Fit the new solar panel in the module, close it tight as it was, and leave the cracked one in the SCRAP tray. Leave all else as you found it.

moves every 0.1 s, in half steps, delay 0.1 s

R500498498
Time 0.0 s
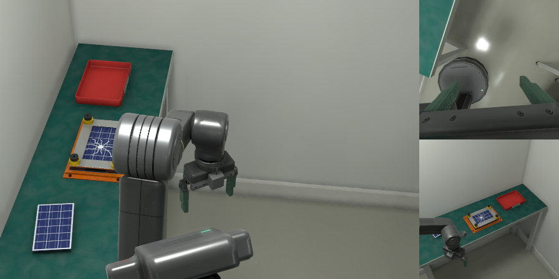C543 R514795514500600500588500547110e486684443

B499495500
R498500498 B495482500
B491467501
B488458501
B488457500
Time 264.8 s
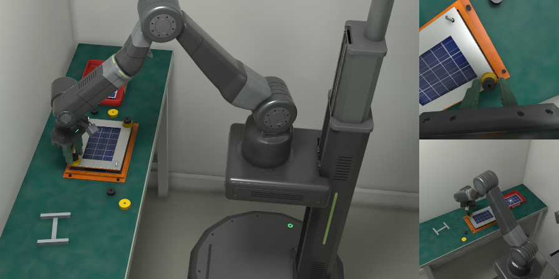C543 R419835589500600500460500408034e484709584

R500498500500482500500
hold
hold
R502498500500500500500
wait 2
R502498500500550500500
R502498500500600500500
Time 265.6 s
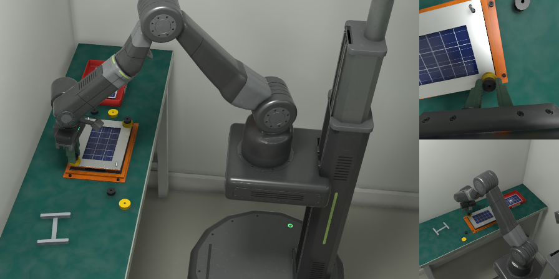C543 R419835589500600500479500402023e483709584

R502498500500616500500
R502498500500618500500
R502498500500618500500
R502498500500618500500
R502498502500618500500
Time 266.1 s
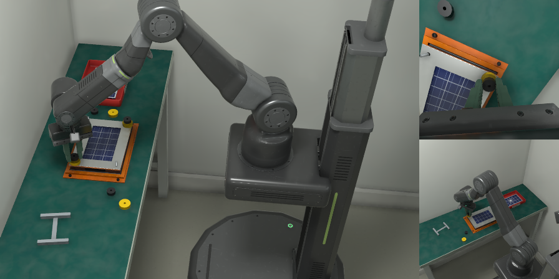C543 R419835589500600500405500468023e483709584

R502498502500618500500
R502498500500618500500
R502498500500620500500
R502498500500620500500
R502498500500618500500
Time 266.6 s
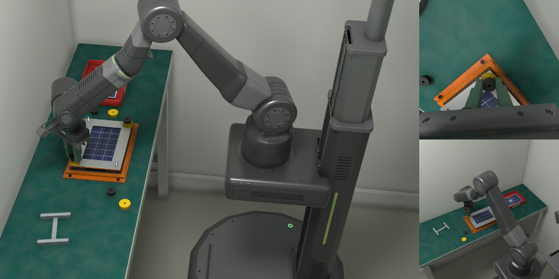C543 R419835589500600500430500572023e483709584

R502498500500618500500
R502498500500618500500
R502498500500618500500
R502498500500618500500
R502498500500618500500
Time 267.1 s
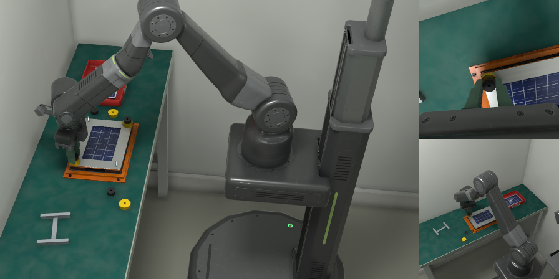C543 R419835589500600500535500594023e483709584

R502498500500618500500
R502498500500620500500
R502498500500620500500
R502498500500618500500
R502498500500618500500
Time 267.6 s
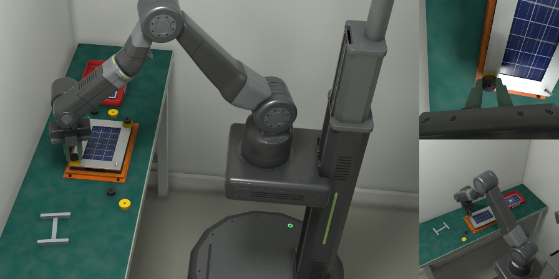C543 R419835589500600500600500509023e483709584

R502498500500618500500
R502498500500612500511
R502498500500580500500
R502498500500544500500
R502498500500518500500
